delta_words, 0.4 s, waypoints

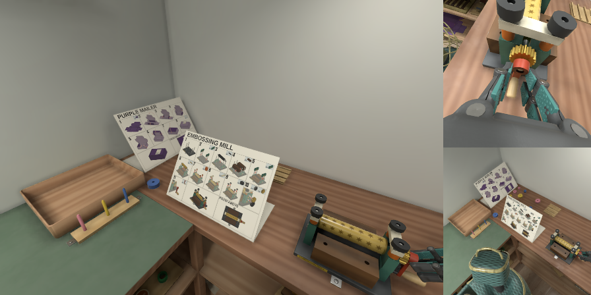R 526 508 295, -58 72 39, 58 3 82, 28. Base. Camera 595, 0 47 88, 100 0 0

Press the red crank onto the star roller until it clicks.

R left 9 away 5 close 28 B500500500
